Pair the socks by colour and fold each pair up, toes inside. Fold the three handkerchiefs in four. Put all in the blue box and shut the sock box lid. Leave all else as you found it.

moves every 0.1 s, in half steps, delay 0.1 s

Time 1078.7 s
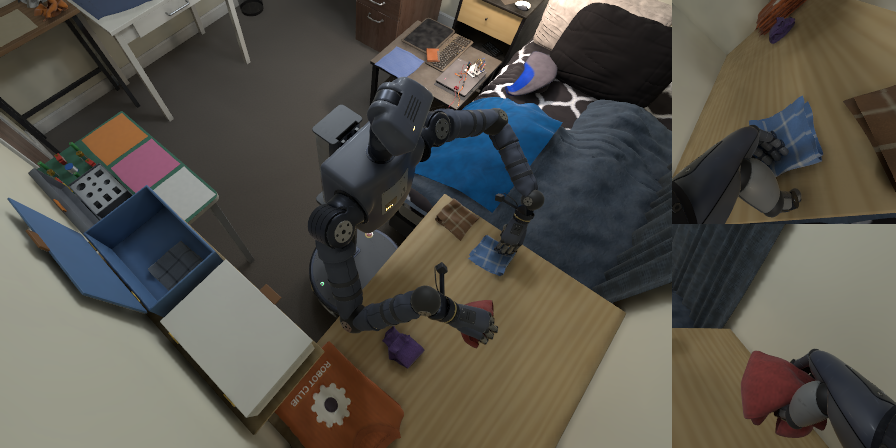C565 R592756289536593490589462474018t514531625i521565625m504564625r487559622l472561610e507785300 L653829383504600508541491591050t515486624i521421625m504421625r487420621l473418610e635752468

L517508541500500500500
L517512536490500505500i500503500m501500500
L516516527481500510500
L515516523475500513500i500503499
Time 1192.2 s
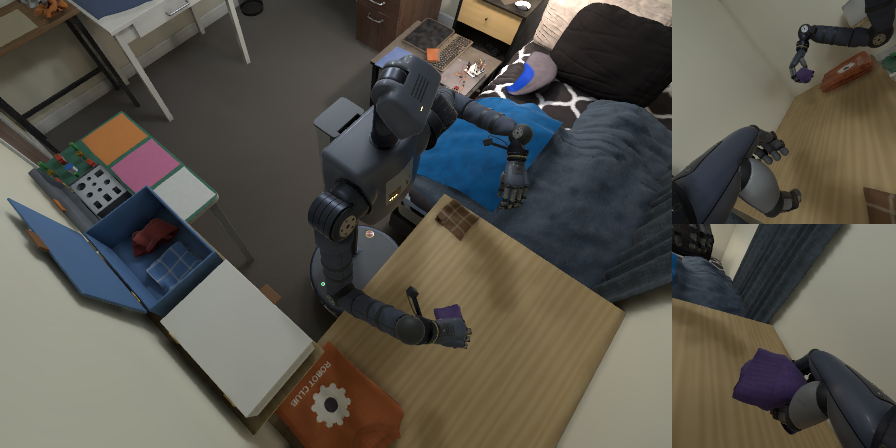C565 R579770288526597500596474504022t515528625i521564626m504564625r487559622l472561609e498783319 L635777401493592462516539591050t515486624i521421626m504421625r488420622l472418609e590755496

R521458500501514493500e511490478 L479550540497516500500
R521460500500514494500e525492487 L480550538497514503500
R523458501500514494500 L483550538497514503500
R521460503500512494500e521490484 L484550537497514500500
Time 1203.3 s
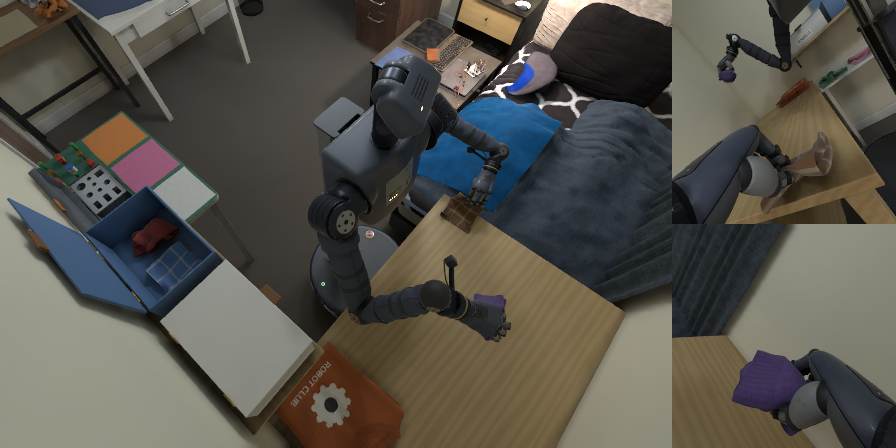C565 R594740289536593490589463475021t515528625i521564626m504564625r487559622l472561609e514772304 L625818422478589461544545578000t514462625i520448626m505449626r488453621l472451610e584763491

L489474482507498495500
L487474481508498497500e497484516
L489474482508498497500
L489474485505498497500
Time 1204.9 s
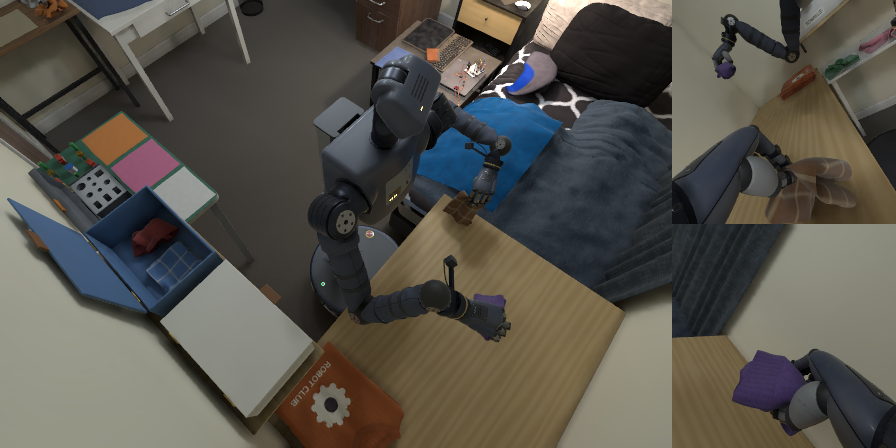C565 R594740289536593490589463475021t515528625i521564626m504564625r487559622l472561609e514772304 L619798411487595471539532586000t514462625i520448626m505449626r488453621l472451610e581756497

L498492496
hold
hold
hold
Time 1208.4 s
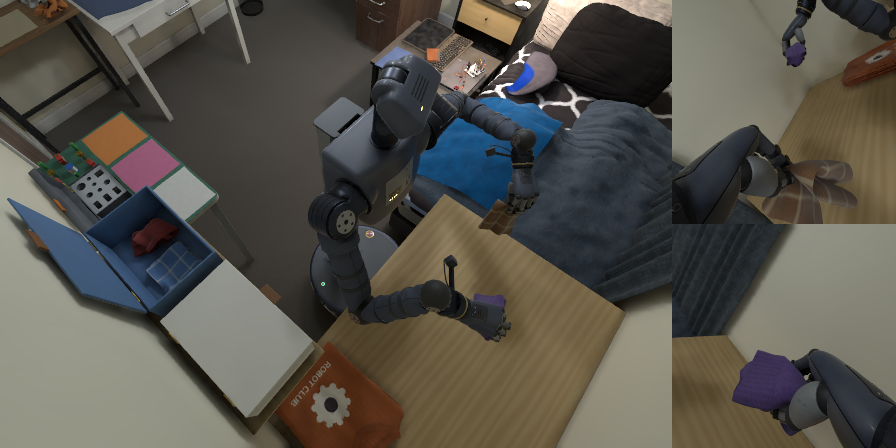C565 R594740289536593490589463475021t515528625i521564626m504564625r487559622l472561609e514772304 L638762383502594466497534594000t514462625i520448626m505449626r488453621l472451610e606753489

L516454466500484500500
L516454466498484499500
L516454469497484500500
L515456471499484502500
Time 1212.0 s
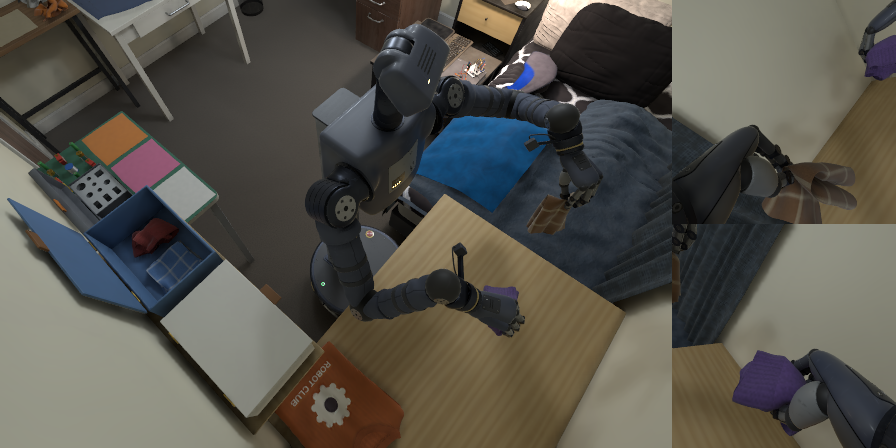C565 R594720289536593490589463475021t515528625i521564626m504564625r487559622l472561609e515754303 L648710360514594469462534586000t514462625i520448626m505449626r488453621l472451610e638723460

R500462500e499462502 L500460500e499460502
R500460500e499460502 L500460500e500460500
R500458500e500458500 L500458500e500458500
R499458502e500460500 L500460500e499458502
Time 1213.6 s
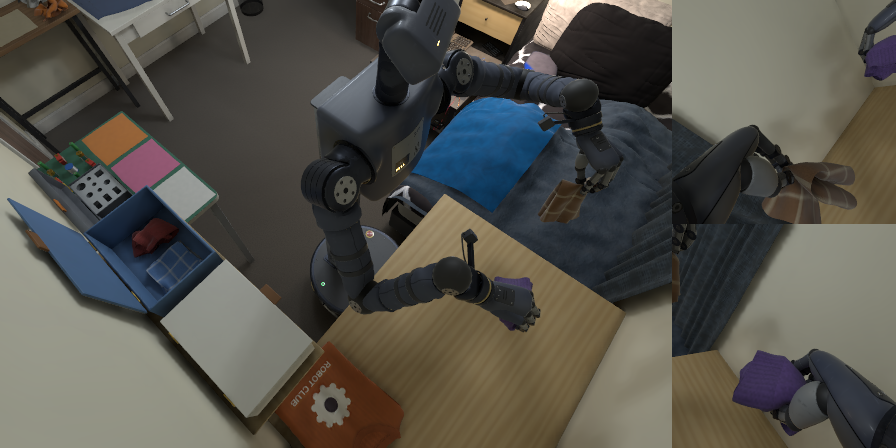C565 R594703289536593490589463475021t515528625i521564626m504564625r487559622l472561609e514735304 L648693360514594469462534586000t514462625i520448626m505449626r488453621l472451610e637704461

B497500499
B496500499
B495500498
B493500497
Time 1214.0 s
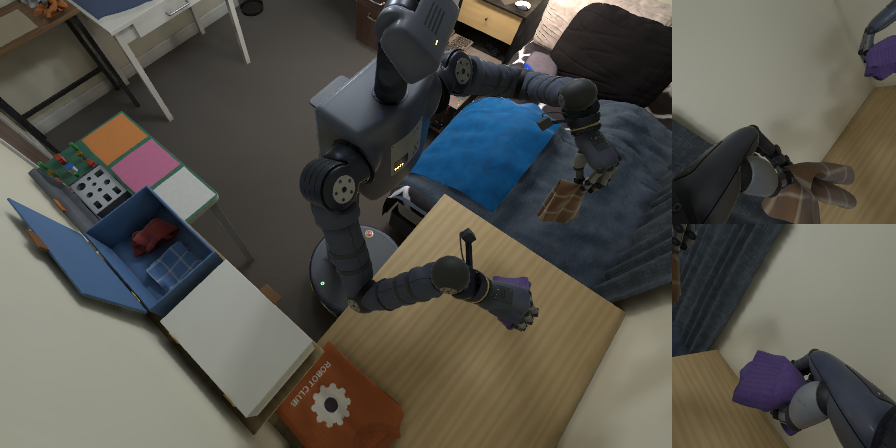C565 R593703289536593490589463474021t515528625i521564626m504564625r487559622l472561609e513735305 L647693361514594469462534586000t514462625i520448626m505449626r488453621l472451610e636704461

B492500497
B492500497
B491500497
B490500497
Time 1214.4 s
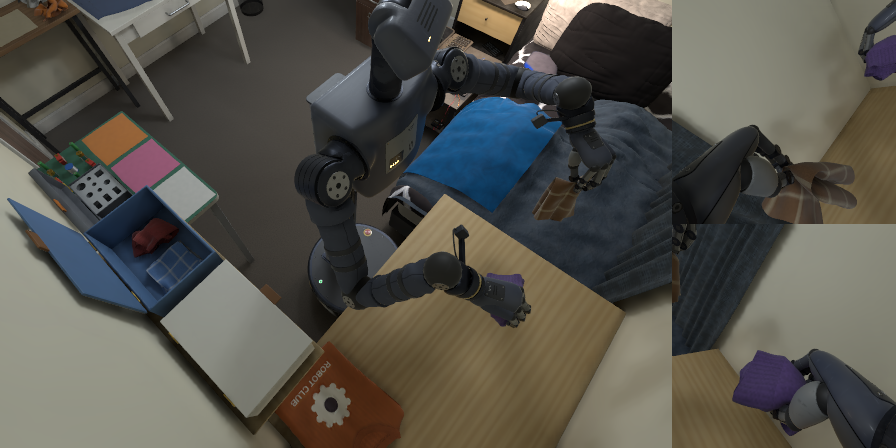C565 R589703291536593490589463474021t515528625i521564626m504564625r487559622l472561609e509735308 L644693362513594469463534586000t514462625i520448626m505449626r488453621l472451610e634704463

B490500497
B490500496
B489500496
B489500497
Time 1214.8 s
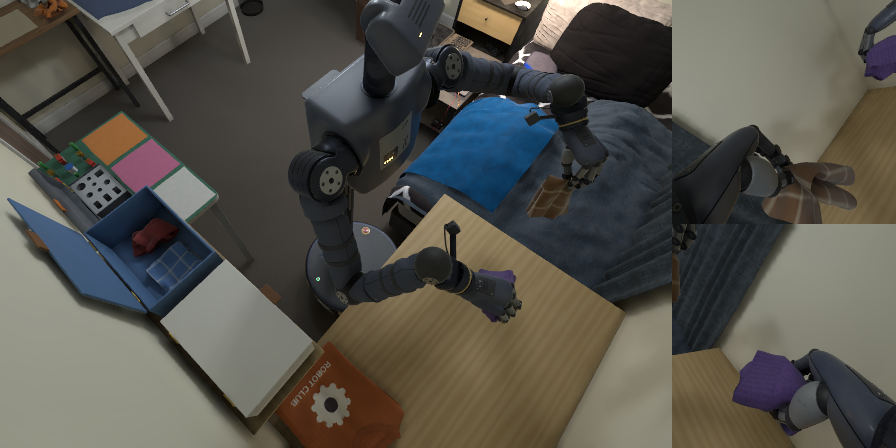C565 R585703293536593489589463473021t515528625i521564626m504564625r487559622l472561609e505735310 L640693364513594469464534587000t514462625i520448626m505449626r488453621l472451610e632704464

B490500497
B491500497
B491500497
B492500497
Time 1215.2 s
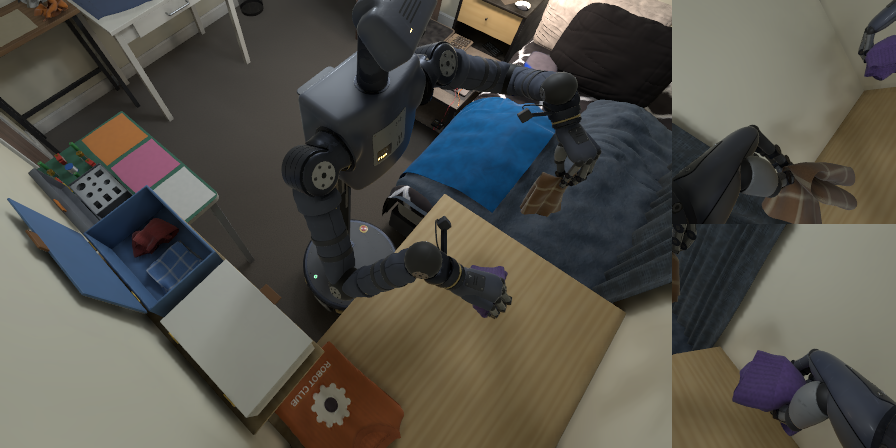C565 R580703296536593489588463472021t515528625i521564626m504564625r487559622l472561609e500735314 L636693366513594468465534587000t514462625i520448626m505449626r488453621l472451610e628704466

B493500498
B493500498
B494500498
B496500499
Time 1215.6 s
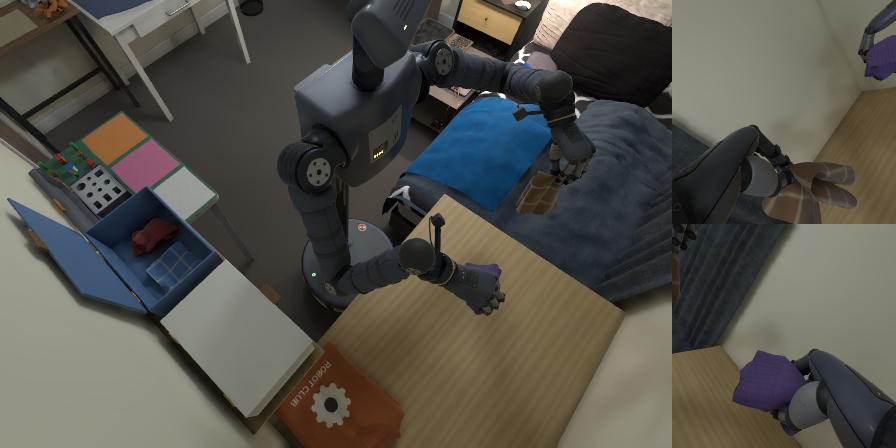C565 R577703298536593489588463471021t515528625i521564626m504564625r487559622l472561609e497735316 L634693367513594468465534587000t514462625i520448626m505449626r488453621l472451610e627704468

B497500499
hold
hold
B499500500
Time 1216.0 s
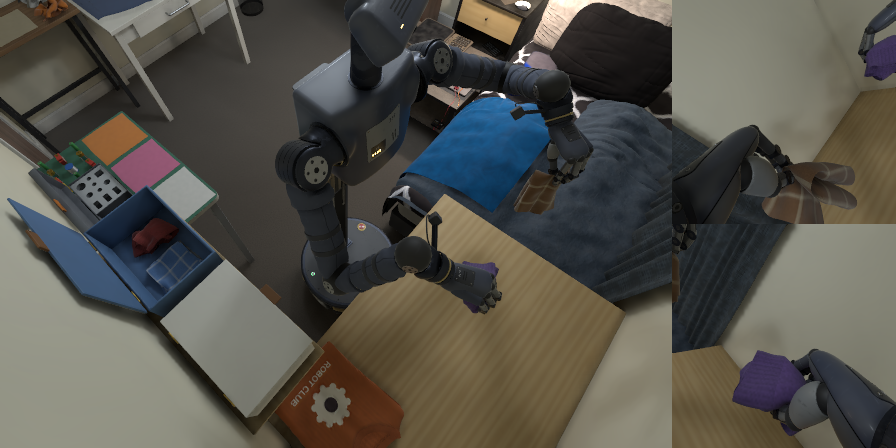C565 R576703298536593489588463471021t515528625i521564626m504564625r487559622l472561609e496735317 L633693367512594468466534587000t514462625i520448626m505449626r488453621l472451610e626704468

B497500500
B496500499
B495500498
B493500498
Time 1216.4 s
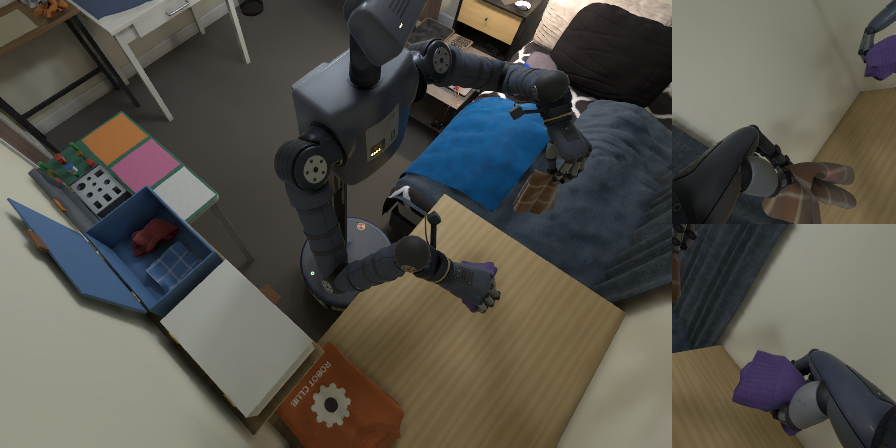C565 R575703299535593489588463471021t515528625i521564626m504564625r487559622l472561609e496735317 L632693368512594468466534588000t514462625i520448626m505449626r488453621l472451610e625704468

B492500497
B491500497
B490500497
B490500497
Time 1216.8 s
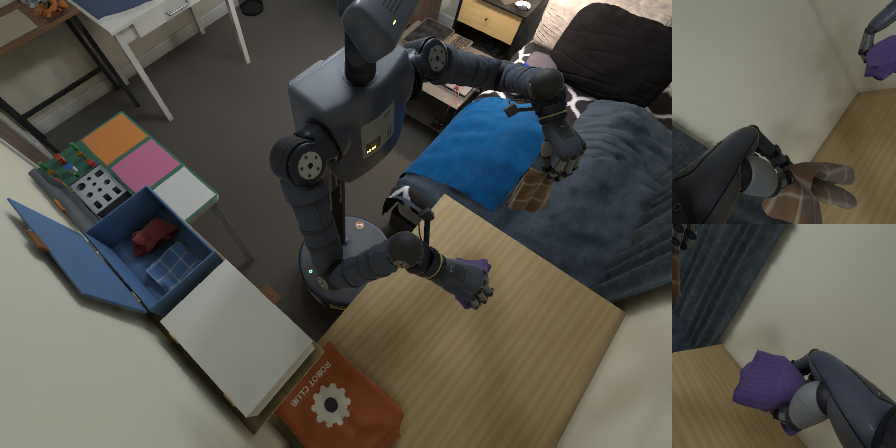C565 R571703301535593488588463470021t515528625i521564626m504564625r487559622l472561609e492735320 L629693369512594468466534588000t514462625i520448626m505449626r488453621l472451610e623704470

B490500496
B490500496
B490500497
B491500497
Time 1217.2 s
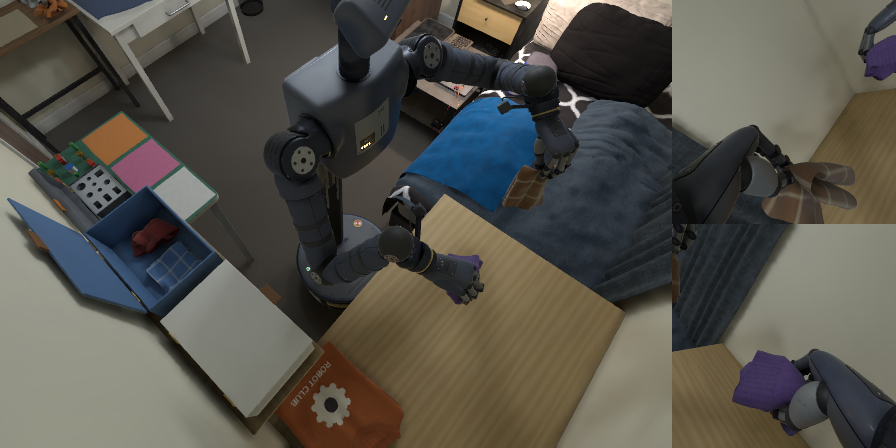C565 R567703303535593488588463469021t515528625i521564626m504564625r487559622l472561609e488735323 L625693371512594468467534588000t514462625i520448626m505449626r488453621l472451610e621704472

B492500497
B493500498
B494500498
B495500498
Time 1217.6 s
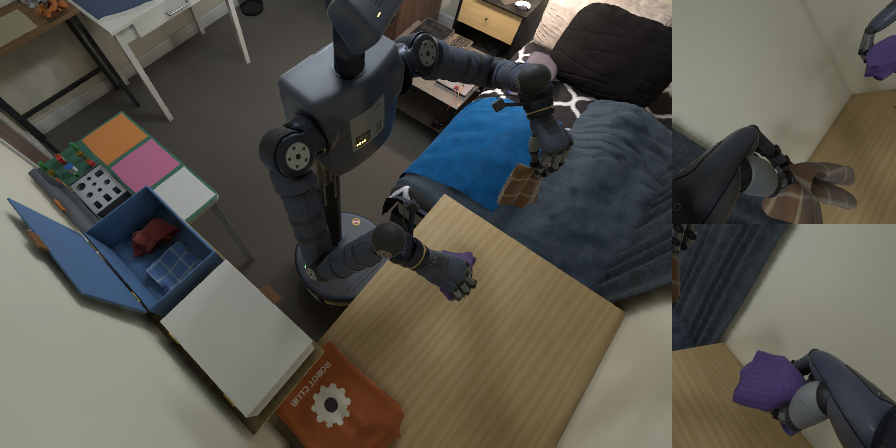C565 R563703305535593488587463468021t515528625i521564626m504564625r487559622l472561609e484735326 L622693373512594468468534588000t514462625i520448626m505449626r488453621l472451610e618704474

B496500499
hold
hold
B499500500
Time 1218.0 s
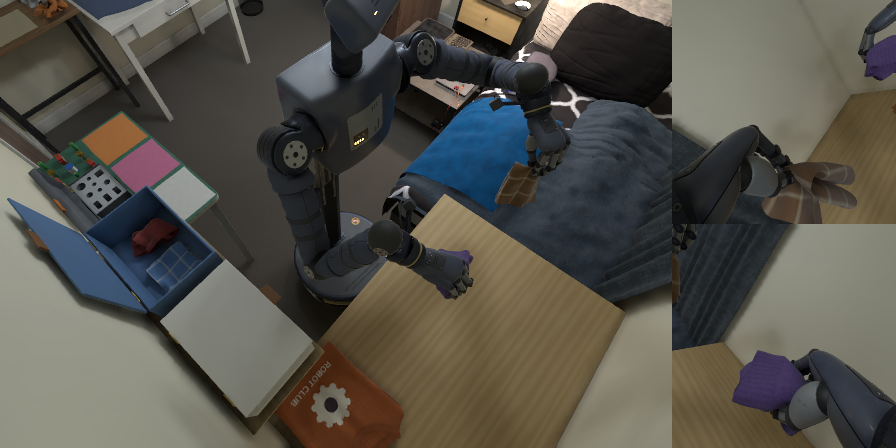C565 R562703306535593487587463468021t515528625i521564626m504564625r487559622l472561609e483735327 L621693374512594468468534588000t514462625i520448626m505449626r488453621l472451610e618704474

B497500499
B495500499
B494500498
B493500498
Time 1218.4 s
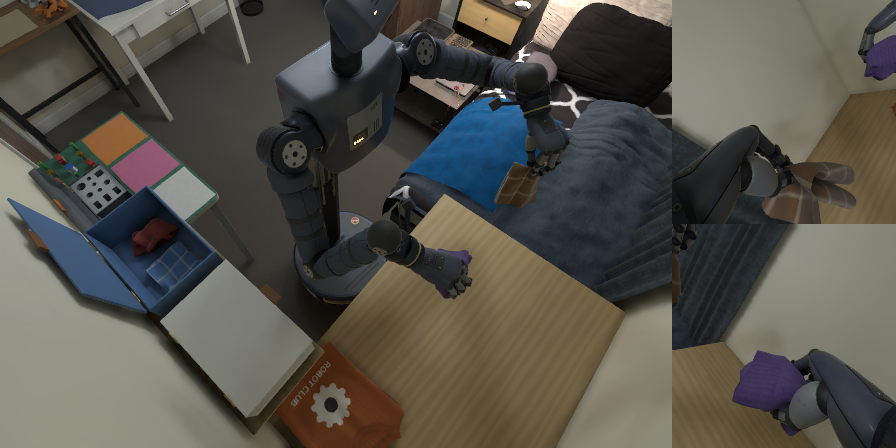C565 R561703306535593488587463468021t515528625i521564626m504564625r487559622l472561609e482735328 L621693374511594468468534589000t514462625i520448626m505449626r488453621l472451610e617704475

B492500497
B491500497
B491500496
B490500496
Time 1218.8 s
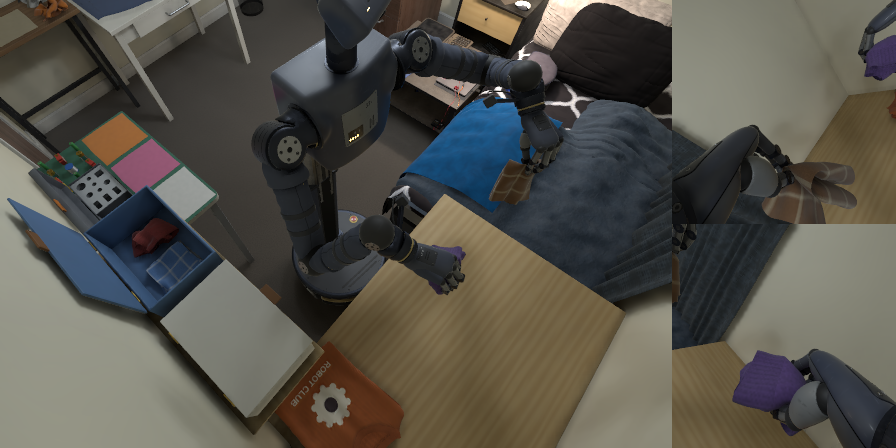C565 R557703309535593487587463467021t515528625i521564626m504564625r487559622l472561609e478735331 L617693376511594468469534589000t514462625i520448626m505449626r488453621l472451610e614704477

B490500497
B490500497
B490500497
B491500497
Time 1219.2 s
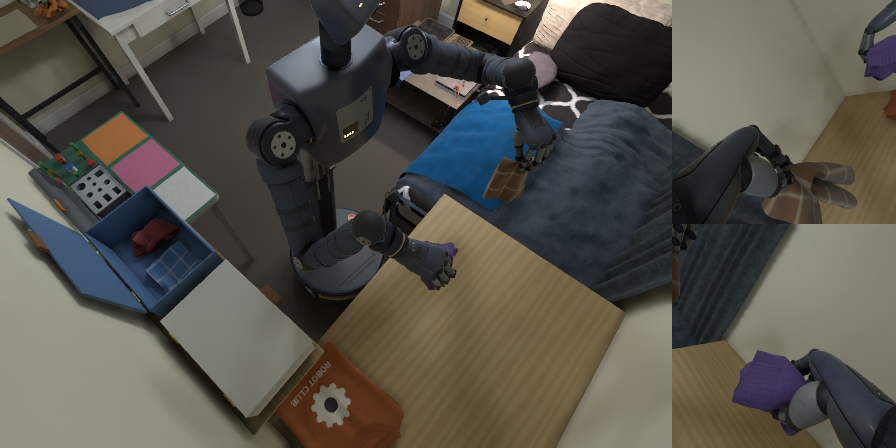C565 R553703312535593487586463466021t515528625i521564626m504564625r487559622l472561609e474735335 L613693378511594468470534589000t514462625i520448626m505449626r488453621l472451610e612704479

B492500497
B493500497
B494500498
B495500499
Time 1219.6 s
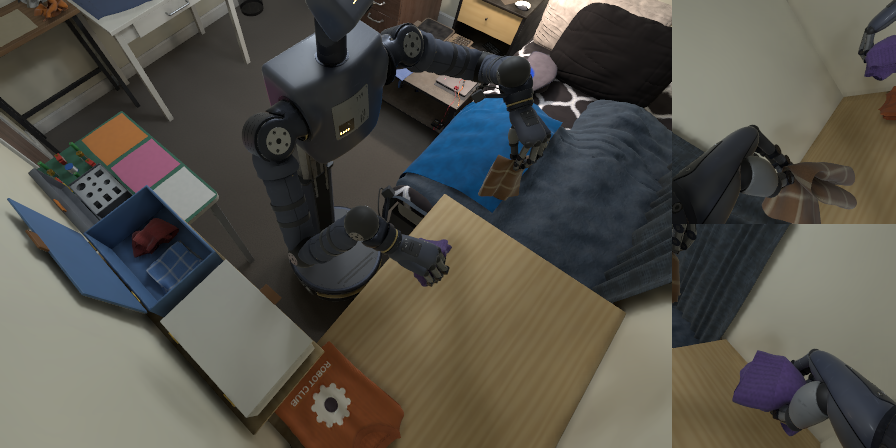C565 R550703313535593486586463466021t515528625i521564626m504564625r487559622l472561609e471735337 L611693379511594468471534589000t514462625i520448626m505449626r488453621l472451610e610704480

B496500499
hold
hold
L501500498 B499500500
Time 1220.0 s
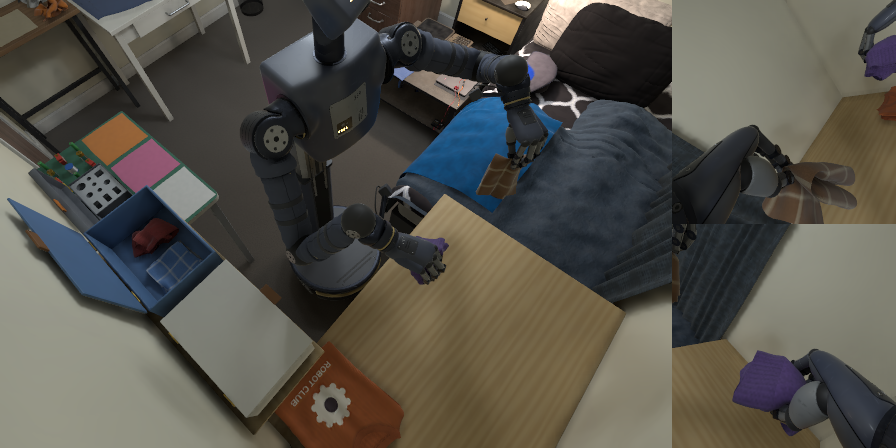C565 R548703314535593486586463465021t515528625i521564626m504564625r487559622l472561609e470735338 L610693380511594468471534589000t514462625i520448626m505449626r488453621l472451610e609704480

B497500500
B495500499
B494500498
B493500497
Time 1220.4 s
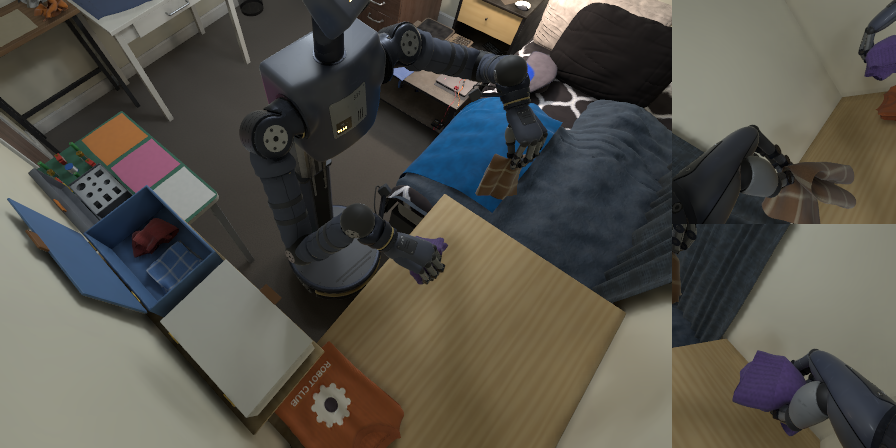C565 R548703315535593486586463465021t515528625i521564626m504564625r487559622l472561609e470735339 L609693380510594468471534590000t514462625i520448626m505449626r488453621l472451610e609704481

B492500497
B491500497
B490500497
B490500496
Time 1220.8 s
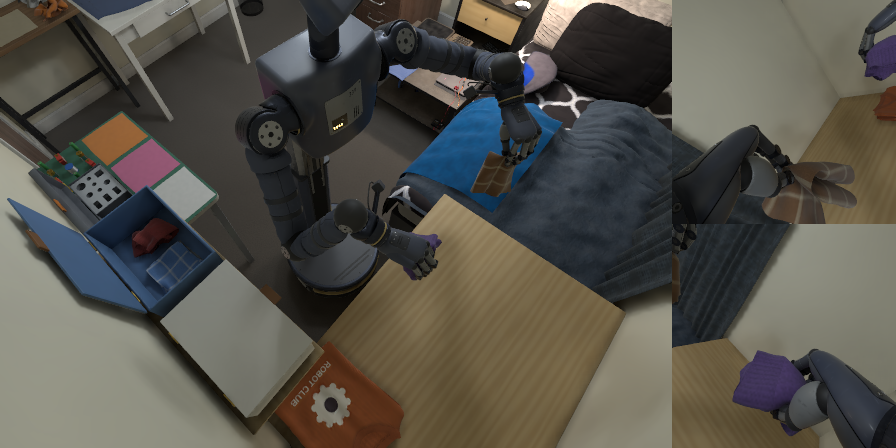C565 R544703317535593486586463465021t515528625i521564626m504564625r487559622l472561609e467735341 L606693382510594468472534590000t514462625i520448626m505449626r488453621l472451610e607704483

B490500496
B490500497
B490500497
B491500497
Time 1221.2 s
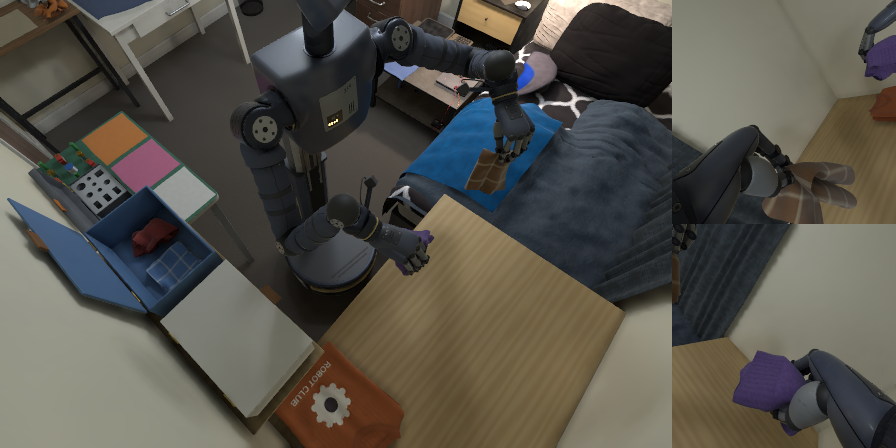C565 R540703320534593486585463464021t515528625i521564626m504564625r487559622l472561609e463735345 L602693384510594467473534590000t514462625i520448626m505449626r488453621l472451610e604704485

B492500497
B493500498
B494500498
B495500499
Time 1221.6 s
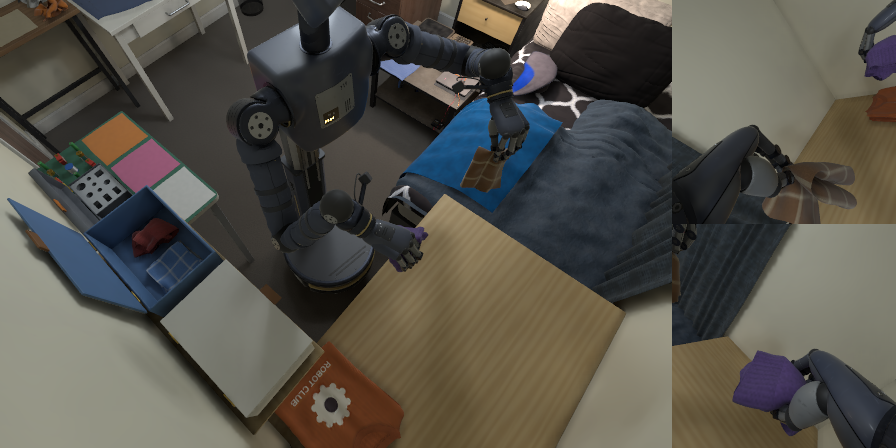C565 R536703322534593485585463463021t515528625i521564626m504564625r487559622l472561609e459735348 L600693386510594467474534590000t514462625i520448626m505449626r488453621l472451610e602704487

B496500499
hold
hold
B499500500
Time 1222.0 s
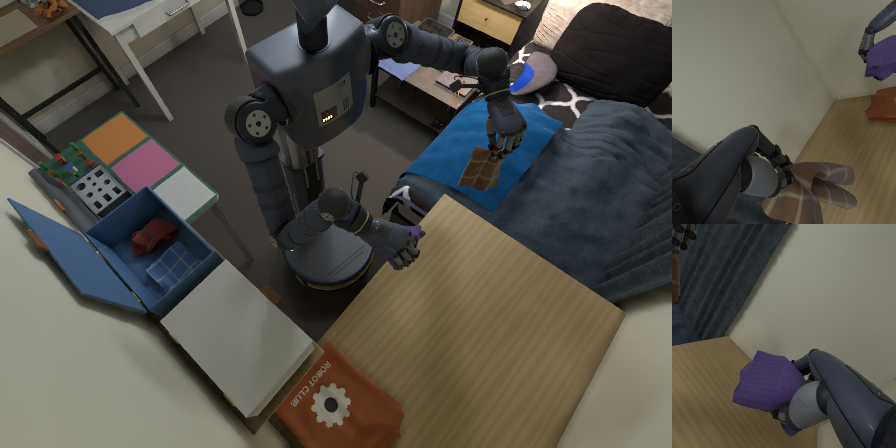C565 R535703323534593485585463463021t515528625i521564626m504564625r487559622l472561609e458735349 L599693387509594467474534590000t514462625i520448626m505449626r488453621l472451610e601704487

B497500499
B495500499
B494500498
B493500498
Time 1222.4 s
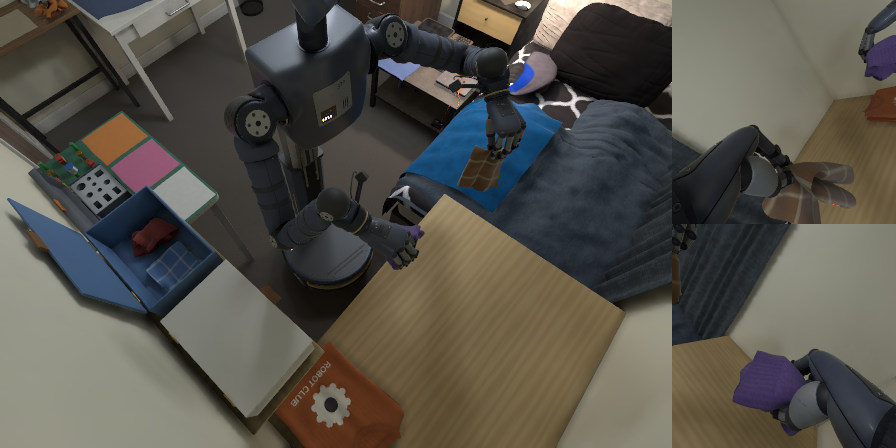C565 R534703324534593485585463463021t515528625i521564626m504564625r487559622l472561609e457735350 L598693387509594467474534590000t514462625i520448626m505449626r488453621l472451610e601704488

B492500497
B491500497
B490500497
B490500497
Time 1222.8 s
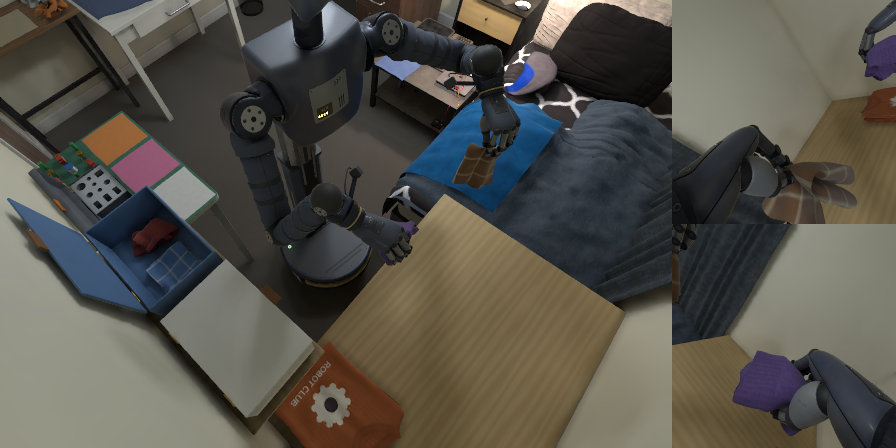C565 R531703326534593485585463462021t515528625i521564626m504564625r487559622l472561609e454735353 L595693389509594467475534591000t514462625i520448626m505449626r488453621l472451610e599704490

B490500496
B490500496
B490500497
B491500497
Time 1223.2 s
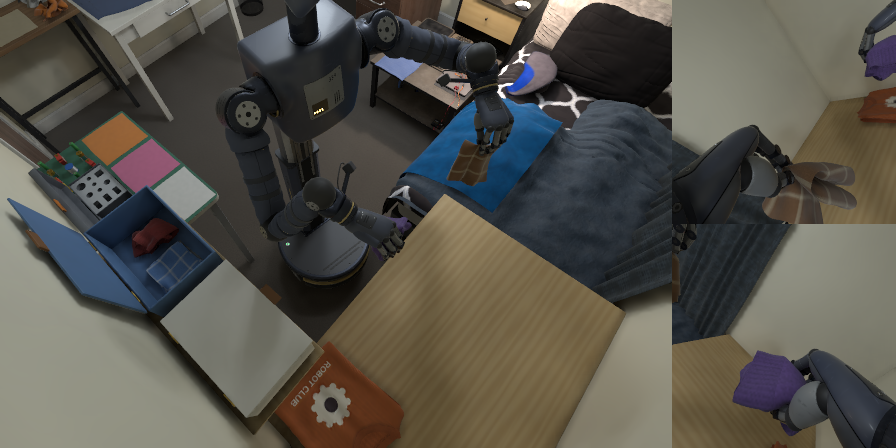C565 R526703329534593485584463461021t515528625i521564626m504564625r487559622l472561609e450735356 L591693391509594467476534591000t514462625i520448626m505449626r488453621l472451610e596704492

B492500497
B493500498
B494500499
B496500499
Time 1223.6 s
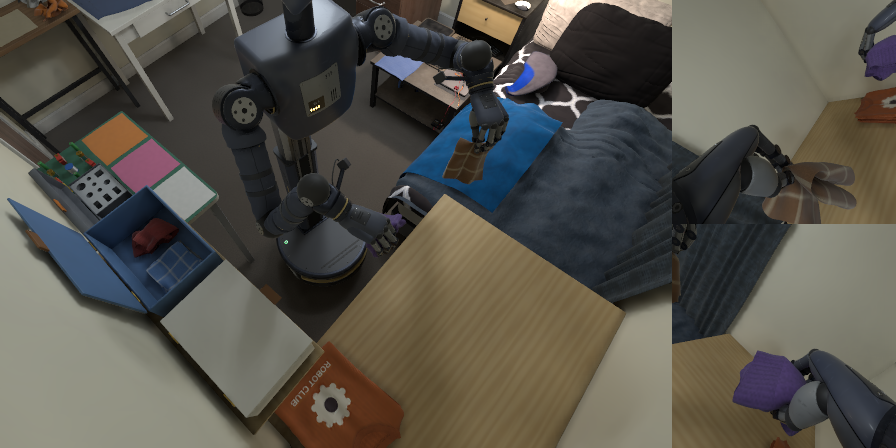C565 R523703331534593484584463460021t515528625i521564626m504564625r487559622l472561609e447735359 L589693393509594467476534591000t514462625i520448626m505449626r488453621l472451610e594704494

B498500499
hold
B497500499
B495500499
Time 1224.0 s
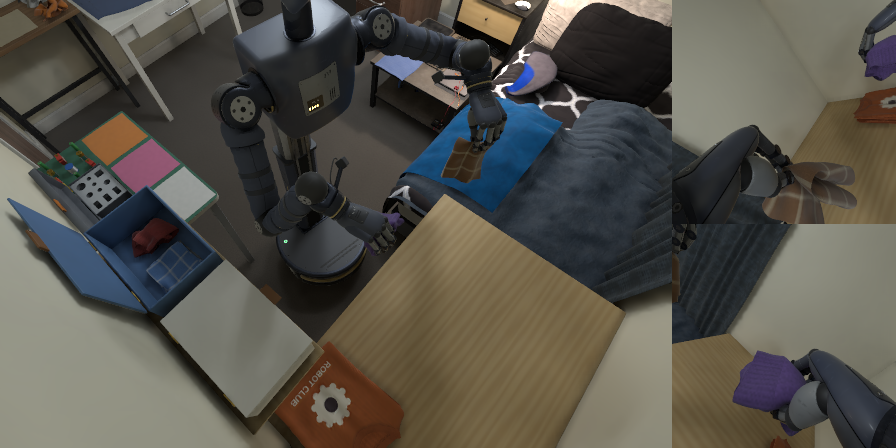C565 R522703332534593484584463460021t515528625i521564626m504564625r487559622l472561609e446735360 L588693393508594467477534591000t514462625i520448626m505449626r488453621l472451610e594704494

B496500499
B498500494
B499500481
R501502496500502500500 B500500463
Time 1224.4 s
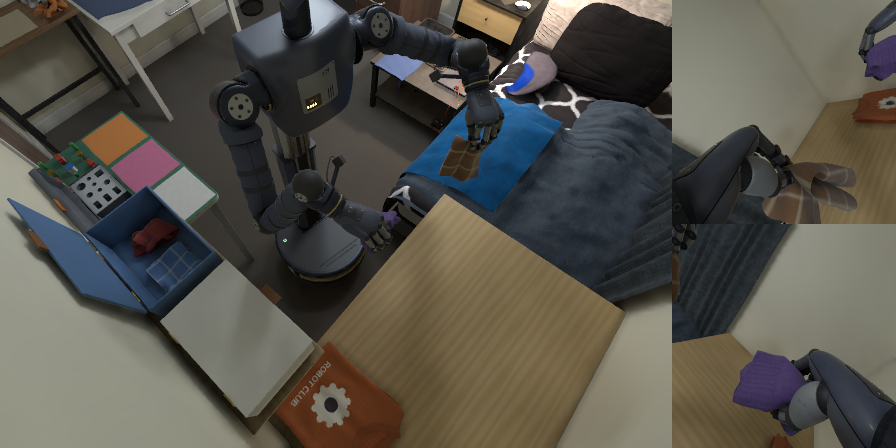C565 R519703333534593484583463459021t515528625i521564626m504564625r487559622l472561609e444735362 L586693394508594467478534591000t514462625i520448626m505449626r488453621l472451610e593704494

R498502493 L499502492 B501500450
B500500446
L494498498 B500500453
R496498505 B500500468
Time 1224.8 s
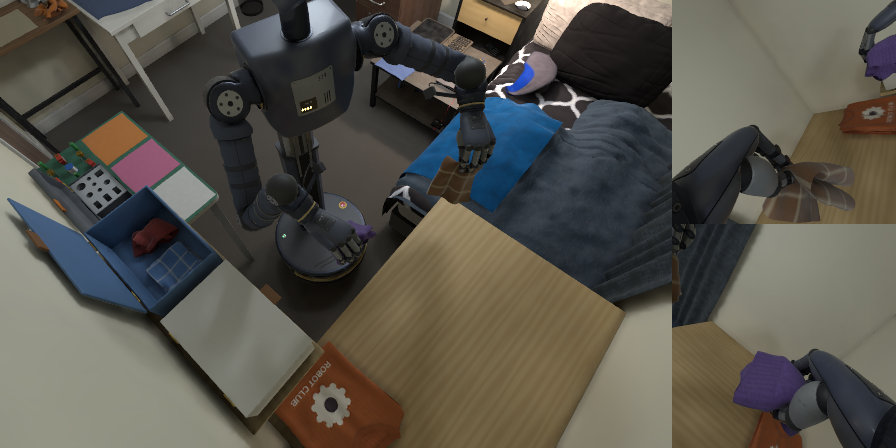C565 R498703324530593478575463445021t515528625i521564626m504564625r487559622l472561609e428735367 L574693373502594466493534594000t514462625i520448626m505449626r488453621l472451610e597704472

L502498507 B500500487
R508498507 L508500507
B500500500
B500500498
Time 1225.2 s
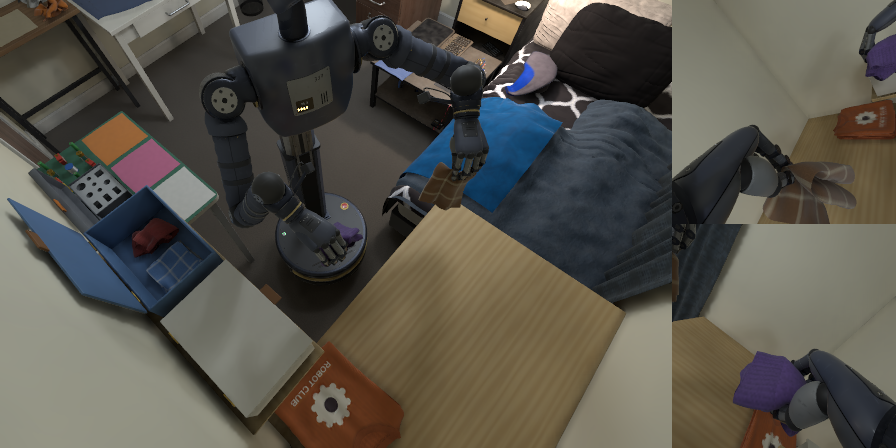C565 R495703324530593477574462444021t515528625i521564626m504564625r487559622l472561609e426735368 L572693372502594466495534594000t514462625i520448626m505449626r488453621l472451610e597704469

B500500497
B500500495
B500500494
B500500493
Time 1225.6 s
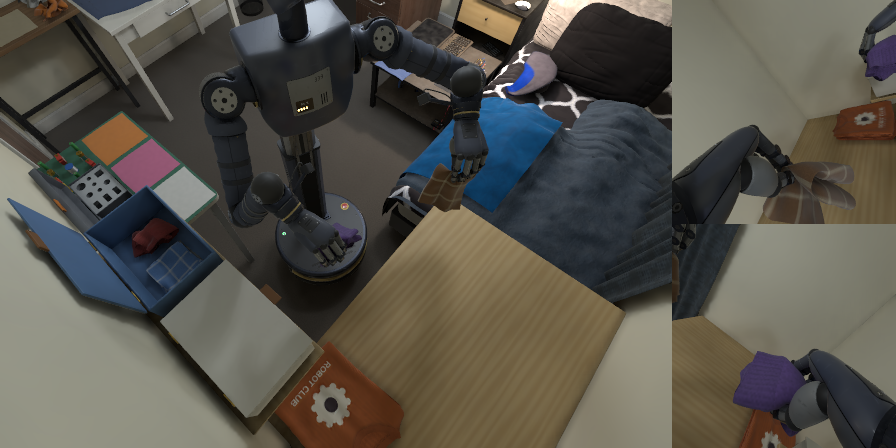C565 R493703324530593477573463443021t515528625i521564626m504564625r487559622l472561609e425735368 L571693370501594466497534594000t514462625i520448626m505449626r488453621l472451610e598704468

B500500492
B500500491
R498500499 B500500491
B500500490
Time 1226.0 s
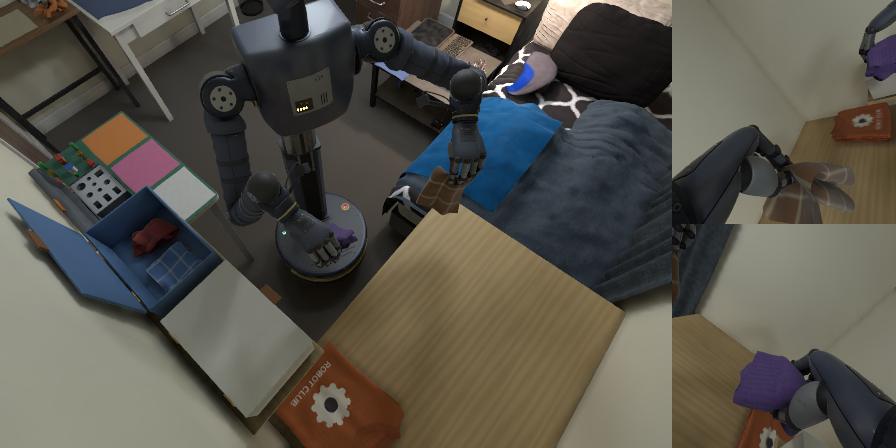C565 R491703323529593476572463441021t515528625i521564626m504564625r487559622l472561609e423735369 L569693368500594466499534594000t514462625i520448626m505449626r488453621l472451610e598704465

B500500489
B500500488
B500500487
B500500486
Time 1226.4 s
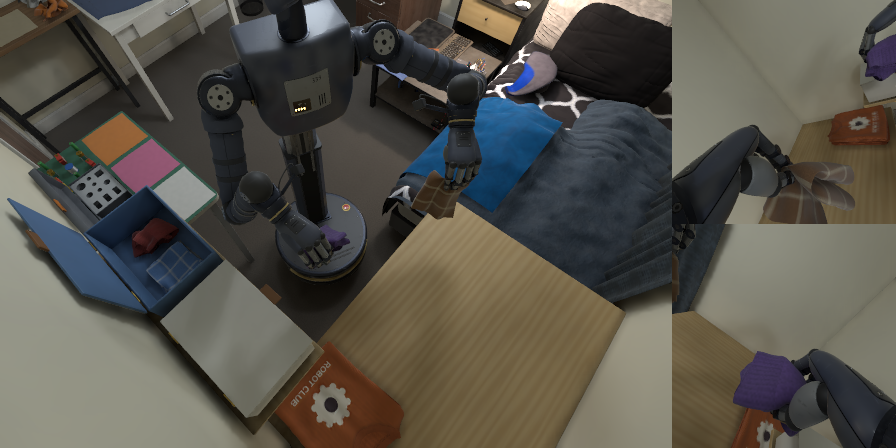C565 R486703322528593475569463439021t515528625i521564626m504564625r487559622l472561609e420735370 L565693364499594466502534594000t514462625i520448626m505449626r488453621l472451610e598704460

B500500486
B500500485
B500500485
B500500484
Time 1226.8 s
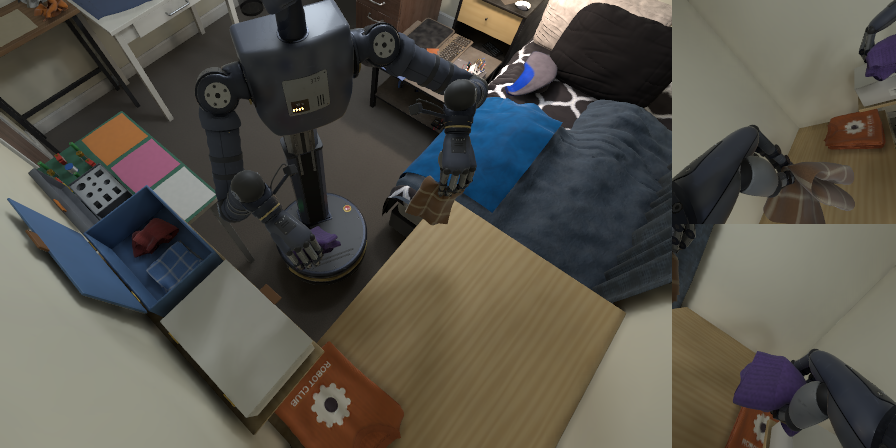C565 R480703322527593474567463436021t515528625i521564626m504564625r487559622l472561609e416735372 L561693360498594466506534594000t514462625i520448626m505449626r488453621l472451610e598704454

B500500484
B500500483
B500500483
B500500483
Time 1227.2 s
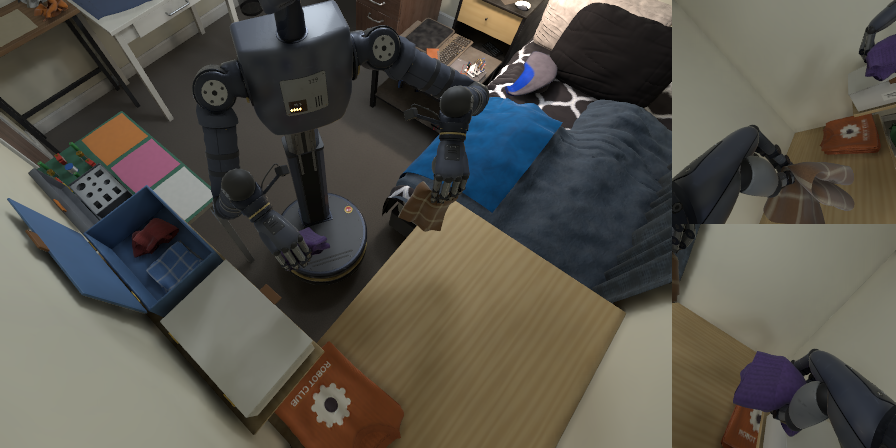C565 R472703321525593473563463432021t515528625i521564626m504564625r487559622l472561609e411735375 L555693354496594466512534593000t514462625i520448626m505449626r488453621l472451610e597704446

B500500483
B500500482
B500500482
B500500482
